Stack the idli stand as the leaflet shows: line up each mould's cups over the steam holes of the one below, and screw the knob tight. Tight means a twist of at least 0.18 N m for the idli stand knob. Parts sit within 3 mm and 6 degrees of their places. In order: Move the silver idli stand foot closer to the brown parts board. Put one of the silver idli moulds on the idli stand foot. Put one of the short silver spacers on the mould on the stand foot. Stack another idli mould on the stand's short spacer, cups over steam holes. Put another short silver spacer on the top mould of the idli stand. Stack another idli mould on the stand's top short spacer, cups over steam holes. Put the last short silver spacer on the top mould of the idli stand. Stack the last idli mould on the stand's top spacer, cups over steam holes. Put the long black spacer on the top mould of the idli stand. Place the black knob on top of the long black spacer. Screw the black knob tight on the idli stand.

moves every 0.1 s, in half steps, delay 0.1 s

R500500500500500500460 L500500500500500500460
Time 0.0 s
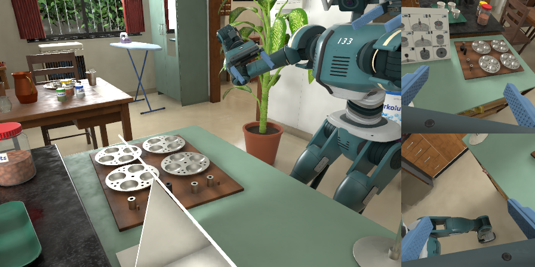C523 R551551506545557431411536472110e547569597 L596509425413549492491501600110e697530405

R498504502496500496460 L474498513502514500460
R494510506492500490460 L437494532506534500460
R490518508485500483460 L402498550510550498460
R488522510479502477460 L384504561514560497460
R485522515469506469460 L382516559516560497460
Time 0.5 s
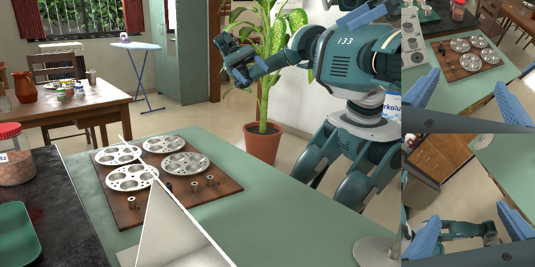C523 R550554507549547427414541469077e550573599 L581508432415550519519495598075e681530396

R481520517461510464463 L386528546518556499464
R477516517454516460500 L405540522516544503500
R472510513452522458500 L430550493514530507500
R468502511452528458500 L451552478512518510500
R462496509454532458500 L463552479512512512500
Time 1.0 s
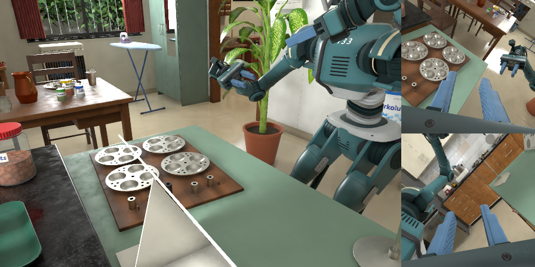C523 R544558511545497411427555461036e567591605 L556518438431543558557483580035e650541389

R456492510458536458500 L467550485515508515500
R452488510460540460500 L469548487517506517500
R448486510464544459500 L472548491519500519500
R444490510468546457500e580542459 L472546493519496519500
R442490512474548457500e574534459 L474544495519490521500
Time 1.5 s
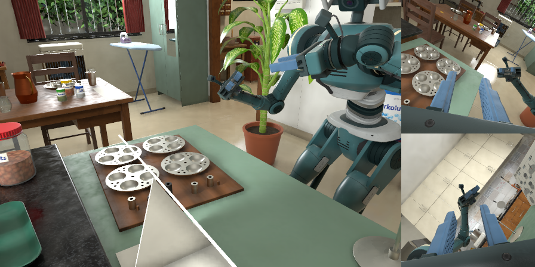C523 R531555514501454411436568464036e589606600 L547531435429522567564480575035e654549390

R440492512478552459500e563524464 L472542495521482521500
R439496514484554461500e547514478 L468544497525472521500
R441504514490556460500 L464544497529464523500
R450510512503554470500 L464544497531456523500
R464514509515550481500 L468544497531448519500
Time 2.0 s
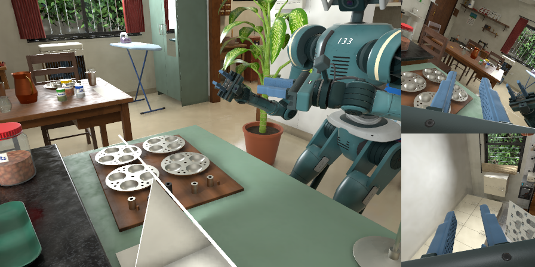C523 R515555518444451433450584481036e603611593 L539543434413493549549474583035e659560393

R472516505532544491500e400428616 L474542501524448511500
R476526503550536496500e384406607 L484540501516452503500e476494495
R476532501562528496500 L490540498506458492500e470486491
R476530501568520495500 L492542500497466478500e466480489
R476526503570514493500 L492536500489474470500
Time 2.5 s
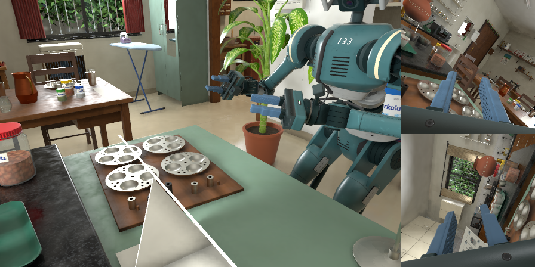C523 R508561519420480443456584532036e581593617 L533555434401485507512462592035e655565395

R480522507570508493500 L490534502487482464500
R484520509570502491500 L488532504484488459500
R484518511570496489500 L488528506482492457500
R484514513570490487500 L490526504482496455500
R487510515568486487500 L492524502482502451500
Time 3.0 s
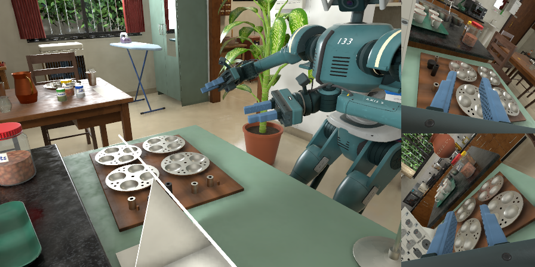C523 R503566521418522447462549578036e562569623 L530563436402520493488476596035e644559393

R491508518565482485500 L496520502482506449500
R495506522565478483500 L502516504484510447500
R497502524557476484500 L506510504486514451500
R501500522543478484500 L510506504490514458500
R503500514528484489500 L508504502493510472500
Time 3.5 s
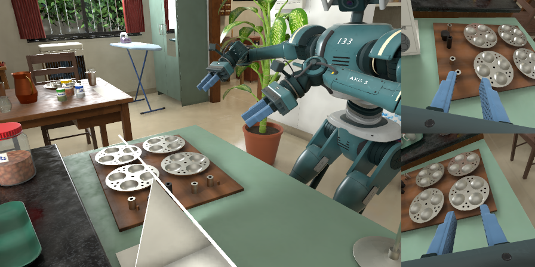C523 R501567527432560457451507587036e554551622 L530567437420560494491497600035e632550392

R502498506 L504502502
hold
R500500500500500500500
hold
B504499505
B515495518
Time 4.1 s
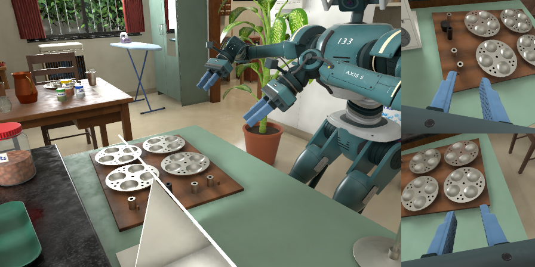C523 R501567528437566460447501585036e553548622 L531567437425566495494500600035e629548393

B530491535
B543487550
B550486558
B550486557
B542488549
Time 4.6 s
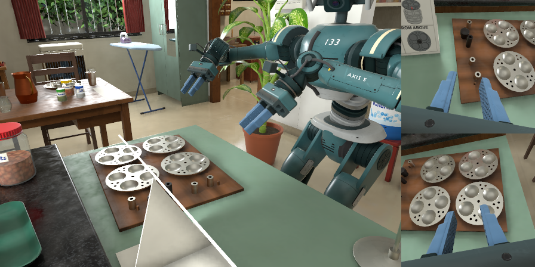C523 R484567508443566451436501577036e523548607 L526567421426566485480500598035e630548391

B529491534
B513496516
L504496502500500500500
hold
hold
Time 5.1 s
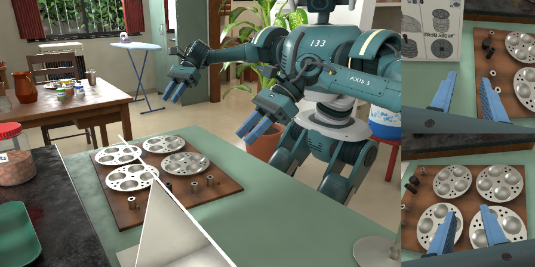C523 R473567490449566445428501569036e501548593 L524567409429566477470500595035e630548390

hold
hold
hold
L518488487500488500500
L537476477500476502500
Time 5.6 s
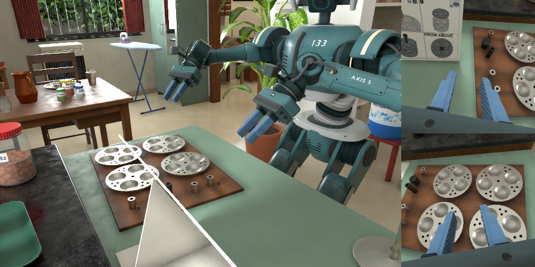C523 R474567490449566445428501569036e501548593 L525567409429566477469500595035e630548390

L549462470500468502500
L553454466500466502500
L557454462498464502500
L562462460498462502500
L570476457498462502500
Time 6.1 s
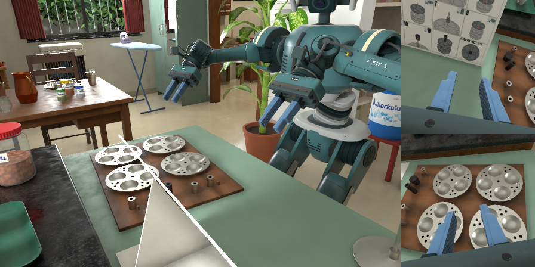C523 R474567490449566445428501569036e501548593 L539556400437565456442499581035e636544389

L576490453498462500500
L580502451498464500500
L582510451498464502500
L586518449498462502500
L586524449500462500500
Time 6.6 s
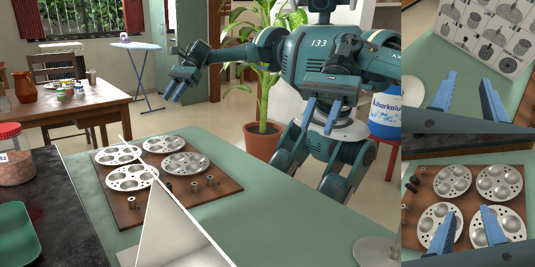C523 R474567490449566445428501569036e501548593 L560556387455563437418498557035e649541391

L588530449500462500500
L590532448498464500500
L592534446496464500500
L588536449498464500500
L574532459498470500500
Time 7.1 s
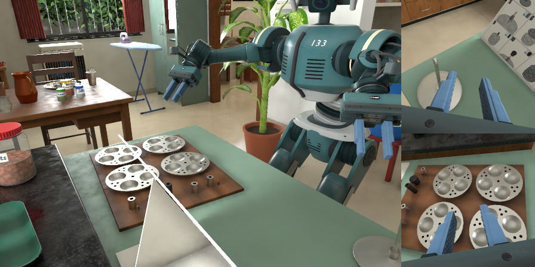C523 R474567490449566445428501569036e501548593 L584564372479562424403498526035e668537397

L555524470498478500500
L531514483500488500500
hold
hold
hold
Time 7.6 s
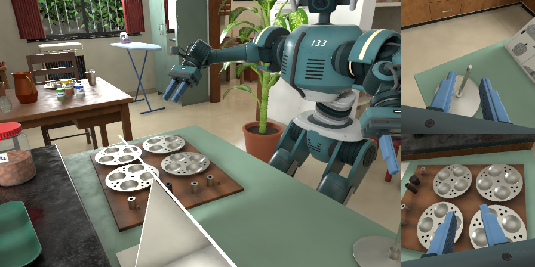C523 R474567490449566445428501569036e501548593 L594569366489562422401498512035e675533401

L497522480
L494542460
L497548462
L497540476
L499528486
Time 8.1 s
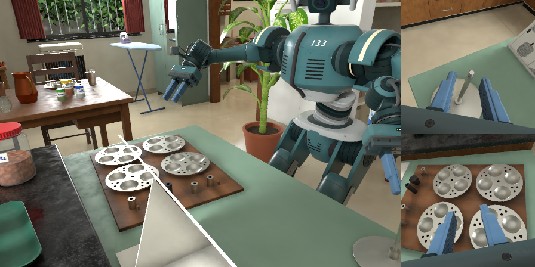C523 R474567490449566445428501569036e501548593 L593577360489562422401498512035e674534401

L500520492
L500510496
hold
hold
L500500500500500500465
hold
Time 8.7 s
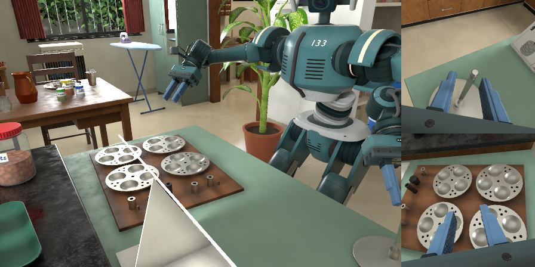C523 R474567490449566445428501569036e501548593 L593580358489562422401498512035e673534400

hold
hold
hold
hold
hold
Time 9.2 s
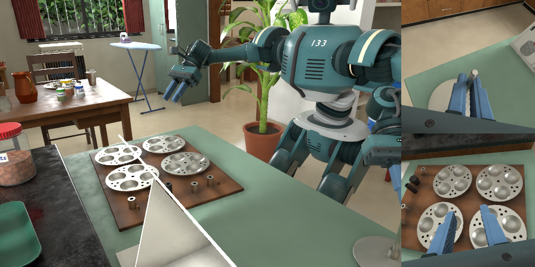C523 R474567490449566445428501569036e501548593 L593580358489562422401498512007e674534400

hold
L500492500
L500480500
L498464500
L494454502
L473452515498506502500
L445458528498512502500
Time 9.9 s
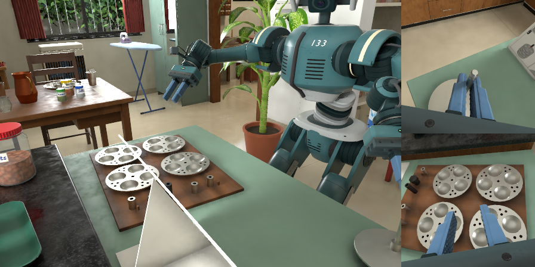C523 R474567490449566445428501569036e501548593 L592574358489562422401498512007e674534400

L423466539498516500500
L412470543498518500500
L406476548500520502500e421524467
L406484550500522502500e417520475
L404492552498524500500e417522479
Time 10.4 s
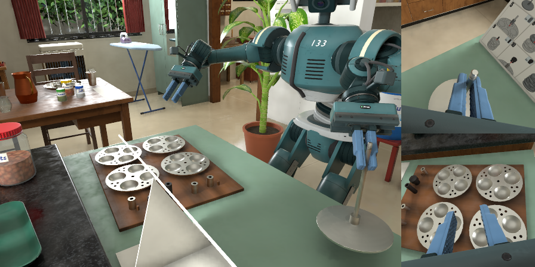C523 R474567490448566446428501569036e501549593 L572566369478562425404498527007e658541393

L404502554500524500500
L404506554500526502500
L406510554500526500500
L408516552500528500500
L406522554500530500500
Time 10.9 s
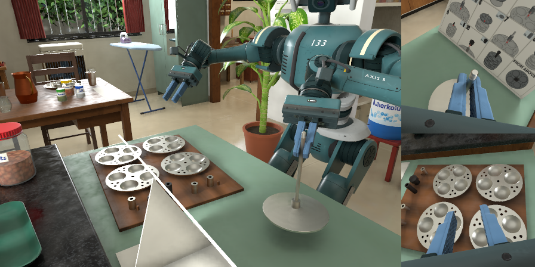C523 R474567490448566446428501569036e501548593 L547566383461561431412498548007e635547389

L408530554500530500500
L414536549500530500500
L433536539500528500500
L455534526500522500500
L476518513500512502500
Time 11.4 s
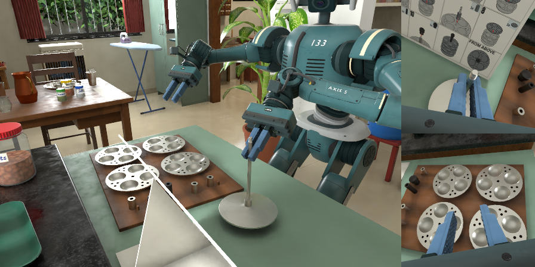C523 R473567490449566446428501569036e501548593 L524574396445561444428498569007e620553392

hold
hold
hold
hold
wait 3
L502504500
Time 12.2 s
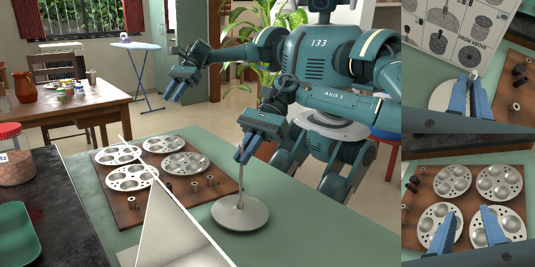C523 R474567490449566445428501569036e501548593 L521577398441561447432498573007e620554392

L502512500
L502512500
L500508500
hold
L500504500500500500528
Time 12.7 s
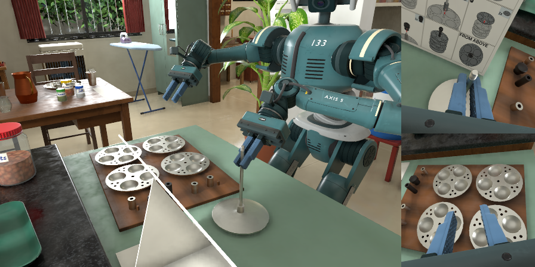C523 R474567490449566445428501569036e501548593 L521579398441561447431498573007e620555392

hold
hold
hold
hold
hold
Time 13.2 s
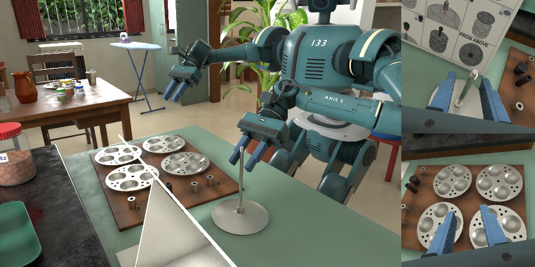C523 R474567490449566445428501569036e501548593 L521580398441561446431498573035e620555392

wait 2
L508490508
L517480517
L525470525
R502504498500502500500 L529468533500502500500
R508526488498508498500 L518476549504510500500
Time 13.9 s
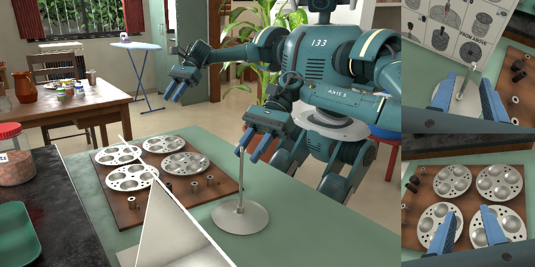C523 R474567490448566446428501569036e501548593 L525575402441561447432498573035e621554392

R515550475496516494500 L499492566508516502500
R517564469496524492500 L475510575510522502500
R519566467494530490500 L455524578512526502500e464512509
R519562469492530490500 L441536568512526502500
R515556473492530492500 L432542561514528501500
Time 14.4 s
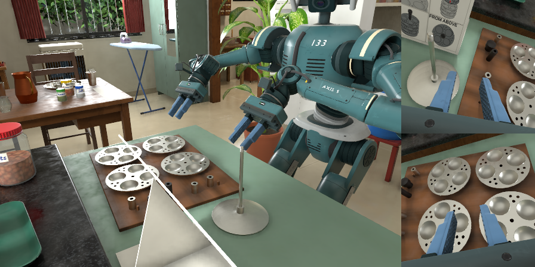C523 R478581483443567453443509582036e500556584 L520576420432563463446491584035e617555393

R513550479492528492500 L428548555514528501500
R513544481492528492500 L428550549514528501500
R511542486492528494500 L430554547514528501500
R512542490492526494500 L430556543512528500500
R510542494492528494500 L430558543512528500500
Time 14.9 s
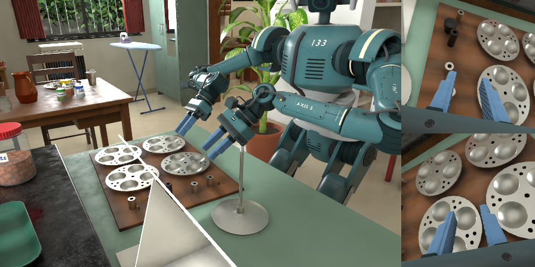C523 R481594478436568463467519593036e501566572 L501589434426566489469479593035e606561398

R508542496490528494500 L434556543514528499500
R506534496492524496500 L447546536512524500500
R504524498494518498500 L461534528508518500500
R504514500 L479520515
hold
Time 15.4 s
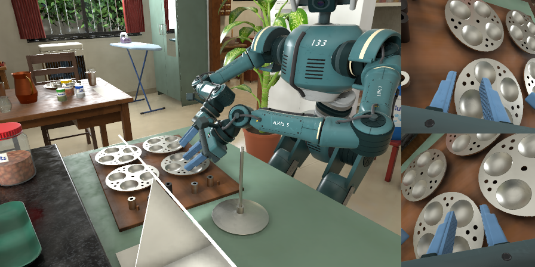C523 R483603477432568472488527596036e504574565 L487601444426567511488471595035e596565404

R500500500500500500500 L500500500500500500500
R500500500
R500502500 L500502498
R500516498 L500516500
R500530498 L500530504500500498500
R502532498 L500534504
